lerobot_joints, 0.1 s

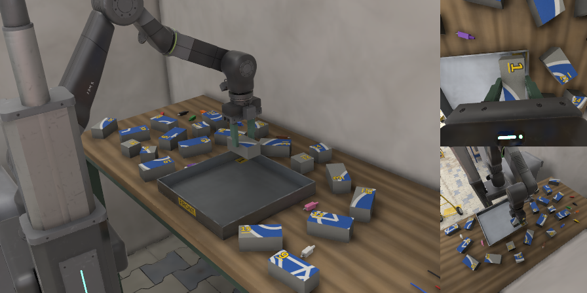R joints 88 45 72 0 63 -93, 9 -569 942, 0 1 -100, 9 -100 -1, 48. Torso joints 456. Camera -1097 134 1555, 79 -44 -43, -52 -85 -7
{"j1.pos": 88.4, "j2.pos": 45.1, "j3.pos": 72.2, "j4.pos": -0.2, "j5.pos": 63.0, "j6.pos": -93.4, "grip.pos": 44, "t1.pos": 456.0}

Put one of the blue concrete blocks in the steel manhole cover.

{"j1.pos": 88.4, "j2.pos": 46.2, "j3.pos": 72.9, "j4.pos": -0.2, "j5.pos": 61.1, "j6.pos": -93.4, "grip.pos": 35, "t1.pos": 456.2}
